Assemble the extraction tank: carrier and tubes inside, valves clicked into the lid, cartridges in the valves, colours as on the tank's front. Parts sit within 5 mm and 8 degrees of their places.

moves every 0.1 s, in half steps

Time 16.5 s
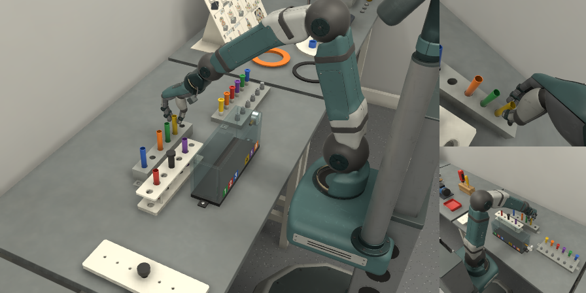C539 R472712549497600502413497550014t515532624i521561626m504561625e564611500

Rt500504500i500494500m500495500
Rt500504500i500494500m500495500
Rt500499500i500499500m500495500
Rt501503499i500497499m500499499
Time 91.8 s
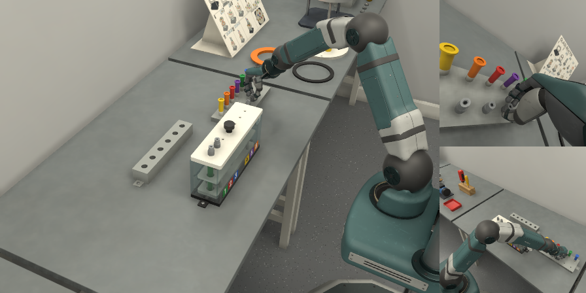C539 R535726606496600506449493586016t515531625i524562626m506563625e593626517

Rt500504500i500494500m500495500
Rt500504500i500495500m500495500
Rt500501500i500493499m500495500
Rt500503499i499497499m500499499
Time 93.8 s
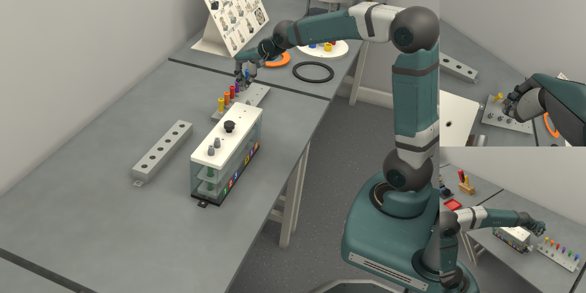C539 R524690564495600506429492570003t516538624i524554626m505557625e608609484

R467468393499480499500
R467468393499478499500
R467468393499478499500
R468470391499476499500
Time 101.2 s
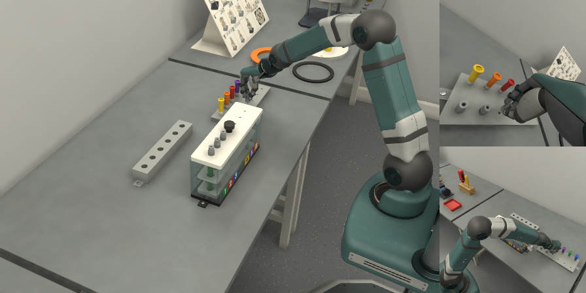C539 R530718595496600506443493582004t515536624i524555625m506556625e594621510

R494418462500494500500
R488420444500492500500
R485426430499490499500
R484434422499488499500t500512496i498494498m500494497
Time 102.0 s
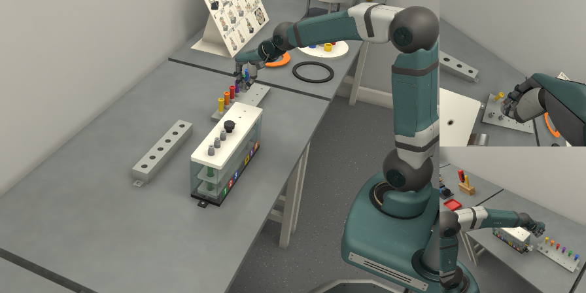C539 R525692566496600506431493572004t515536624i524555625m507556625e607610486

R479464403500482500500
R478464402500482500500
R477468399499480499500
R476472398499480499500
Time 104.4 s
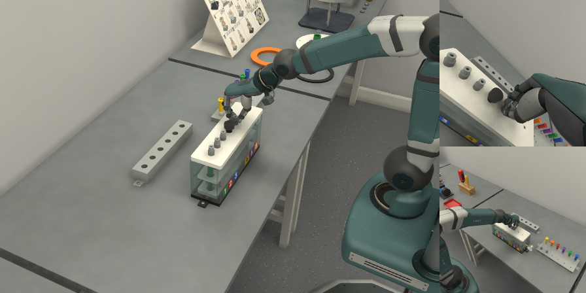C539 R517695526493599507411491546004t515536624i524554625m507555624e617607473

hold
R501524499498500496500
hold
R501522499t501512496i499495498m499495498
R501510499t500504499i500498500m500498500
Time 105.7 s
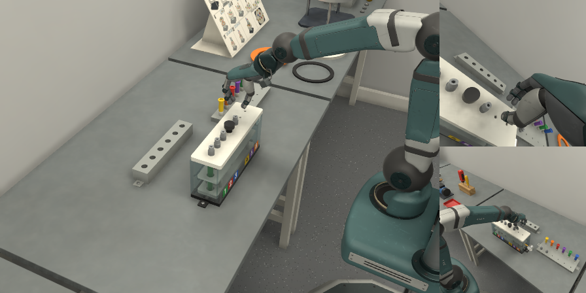C539 R519688538495600506417493555025t515527624i524567625m507567625e616608474

R516518605499524501500
R517524607501522501500
R517528607500522500500
R519534605500520500500
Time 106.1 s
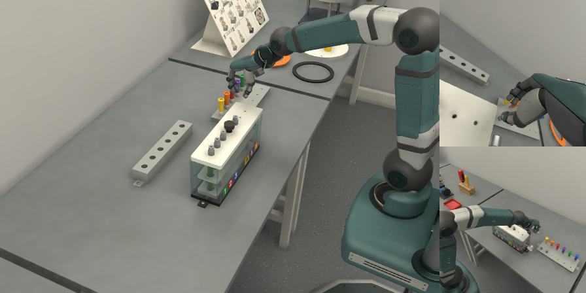C539 R522694560496600505427494568025t515527624i524567625m507567625e608609483

R517542601500518500500
R517552595501518501500
R515564588500516503500
R514576574501512501500
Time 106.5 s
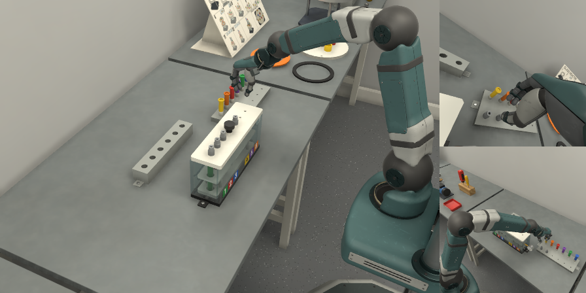C539 R524705579496600505435493576025t515527624i524567625m507567625e600613495

R512586562501510501500
R509584541
R507574522500504500500
R503558508
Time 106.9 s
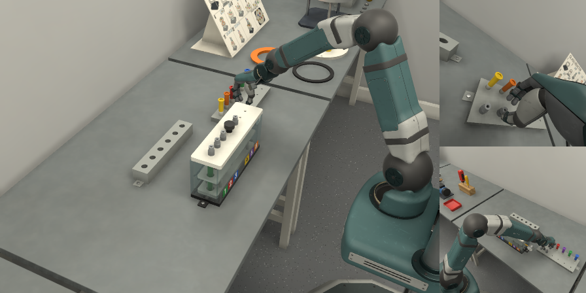C539 R526722586496600505439494579025t515527624i524567625m507567625e593619506

R502542504
R501522501
hold
R500500500
hold
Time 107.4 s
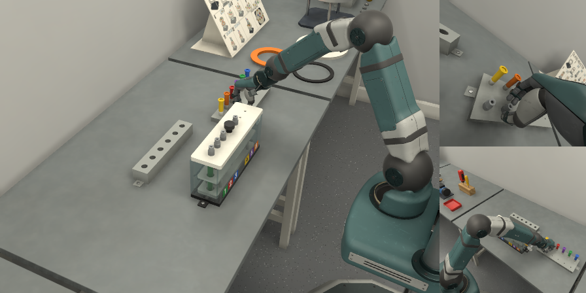C539 R526726586496600505439493579025t515527624i524567625m507567625e592621508

Rt500505500i500495500m500495500
hold
Rt500505500i500495500m500495500
Rt500504500i500494500m500494500
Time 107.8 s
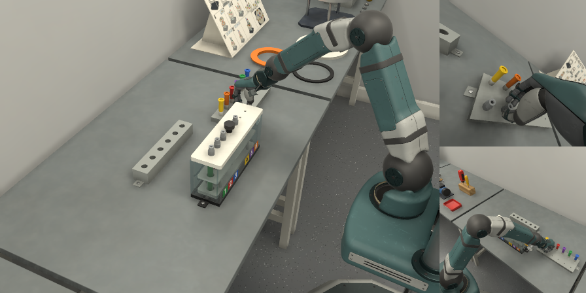C539 R526726586496600505439493579015t515532624i524562626m507561626e592621508

Rt500504500i500495500m500495500
Rt500504500i500494500m500494500
Rt500504500i500494500m500494500
Rt500499500i500494500m500499500
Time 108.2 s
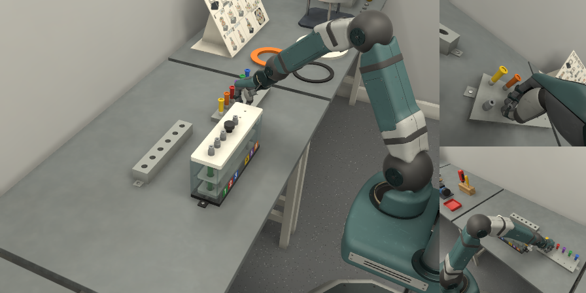C539 R526726586496600505439493579007t515534625i524555626m507557627e592621508

Rt500503499i500498499m500497498
Rt501510497i499497498m499495497
Rt501514496i499497498m499493497
Ri499496498
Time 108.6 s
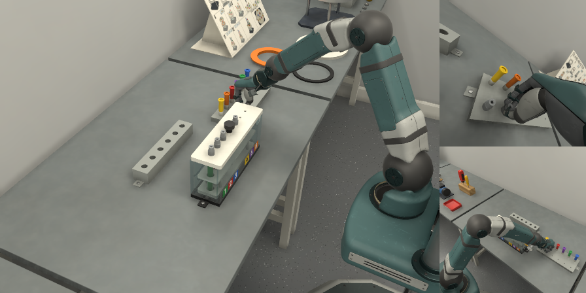C539 R526726586496600505439493579005t516535624i524555625m506557626e592621508

R500496500i499495498
R501474499t501510497m500492496
R501446496
R499418486500498500500
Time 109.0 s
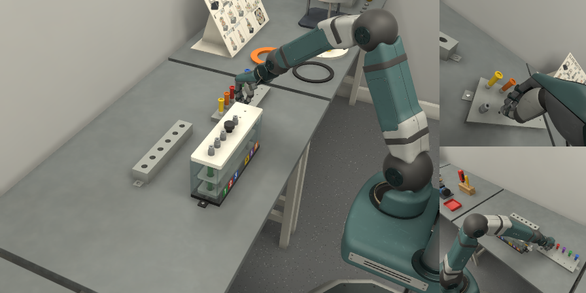C539 R526718586496600505438493579004t516536624i524555625m507556626e593619506

R496404478500496500500
R496402462500494500500
R496406448500492500500
R492418431500490500500t500512496i498494498
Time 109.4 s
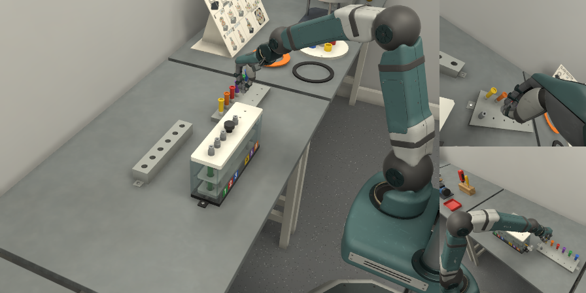C539 R525698577496600506435493575004t516536624i524555625m507556625e601613495

R491432417499488499500t500513496m499493497
R491446406499486499500t501515495i498493498m499492497
R489458399499484499500i498492497m499492496
R487466394499482499500
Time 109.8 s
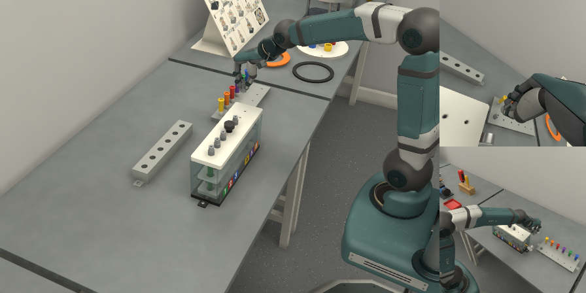C539 R524687557495600505427493568004t516536624i524554626m506555625e610609482

R487474392499480499500
R487488394499480499500
R489504404499482499500
R489522434500486500500
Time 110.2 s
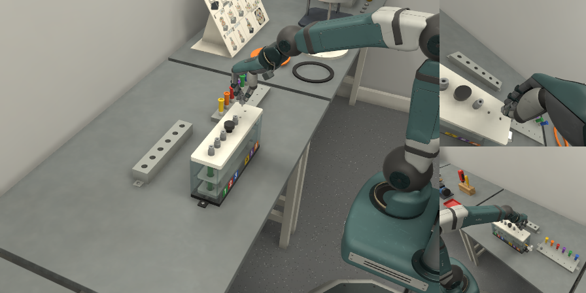C539 R522685539495600504419494558004t516536624i524554625m506555625e618608473

R492532464
R495526485t500513495i499494497m500494497
Rt500511496i499495498m500495498
R497500497500500500500
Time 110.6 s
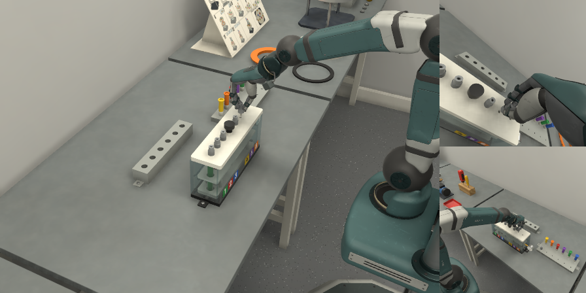C539 R521690534495600504417494556004t515536624i524554625m506555625e618608473

hold
hold
hold
R501502499507494501500
R500504497513488501500
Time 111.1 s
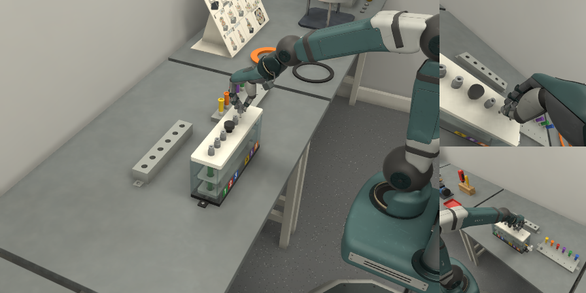C539 R521690534495600506416492554004t515536624i524555625m506556626e618608473

R500506497510490501500
R500508497
R500510500
R500512500
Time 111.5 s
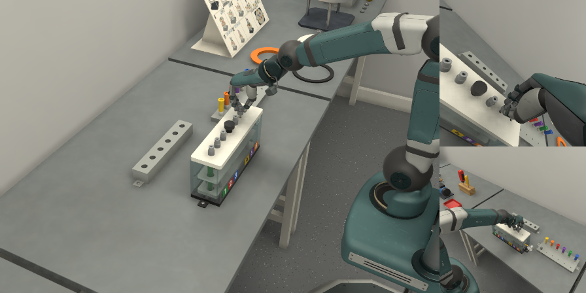C539 R521691534494599510414490550004t515536624i524555625m506556626e619608472

R500518500
R501526499
R501532499t500512496i498493497
R501534499t500513495m500493497
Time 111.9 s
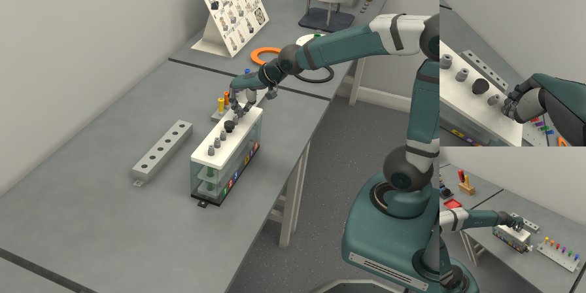C539 R521693534493599510414489550004t515536624i524555625m506556625e618607473

R501532499t501515495i498492497m500492497
hold
hold
R501510499t501508498i499497499m500496499
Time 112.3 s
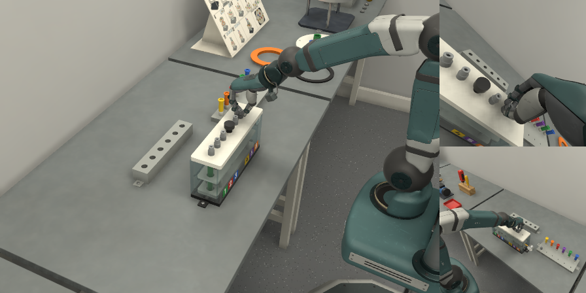C539 R521695534493599511414488550004t515536624i523554625m506555624e617608473

R501496499t499500500i500500499m500499500
R500494500t500497500i500502500m500502500
R500490500t500496500i500504500m500504500
R500476506t500492500i501511500m500509499
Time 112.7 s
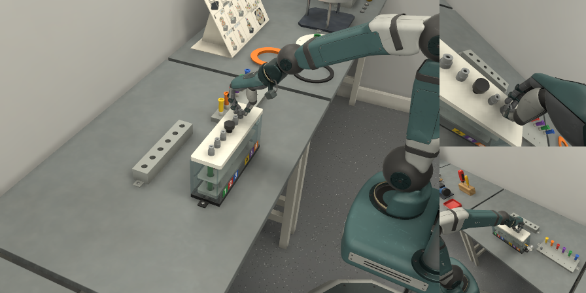C539 R521693534494599510414490550011t515532624i524558625m506559625e618608473

R501462517500504500500i500511500m500510500
R501466544497510500500t500496500i500508500m500507500
R500480572497516500500i500503500m500503501
R499506591497520500500
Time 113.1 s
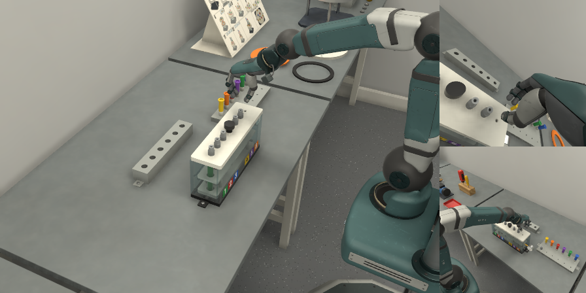C539 R521687545495599509419491557025t515527624i524567625m506567625e616608475

R501526598496522502500
R501542598496520502500
R502552593497518500500
R505564585497516500500
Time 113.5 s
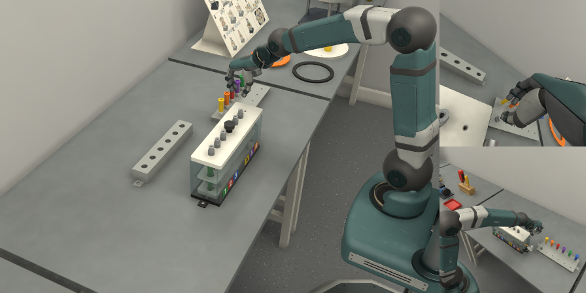C539 R521695562495600506427492568025t515527624i524567625m506567625e605610486

R504576573499514501500
R503588559499510501500
R504594544499508501500
R504586528
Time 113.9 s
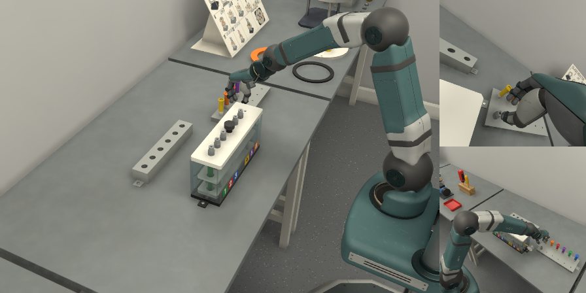C539 R521715575496600505433494574025t515527624i524567625m506567625e596615498

R502572515501502501500
R500554506
R501540501
R501522501500500500500
